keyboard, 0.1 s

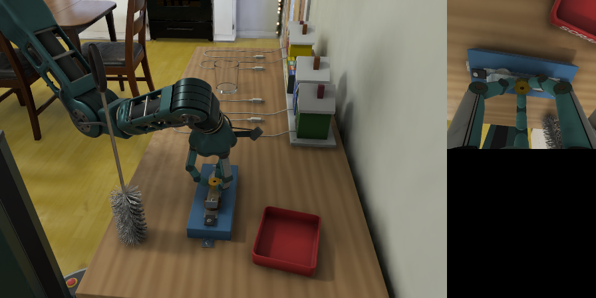R -26 516 628, 0 100 0, -45 0 -89, 26, tips 0 -22 151, 20 12 152, -17 10 151. Base. Camera 584, 0 57 82, 100 1 0

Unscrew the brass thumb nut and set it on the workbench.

> e6 z12 thumb 0 -3 0 index 4 2 1 middle -5 3 1
